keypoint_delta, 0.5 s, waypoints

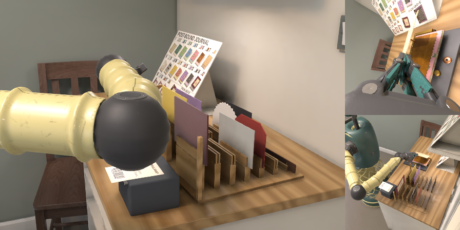R -152 315 1228, 2 43 90, 15 89 -43, 1. Base. Camera 463, 0 31 95, 100 0 0

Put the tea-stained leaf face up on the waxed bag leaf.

R499518500502504499501496503 B500500500
